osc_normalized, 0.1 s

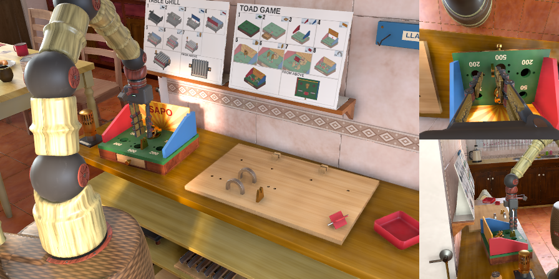R 616 65 131, 0 0 -100, 24 97 0, 33. Base. Camera -697 -598 829, 85 27 -46, 27 -96 -6

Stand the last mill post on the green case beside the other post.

[-0.050, -0.120, 0.024, 0.000, 0.000, 0.000, 0.50, 0.000, 0.000, 0.000]
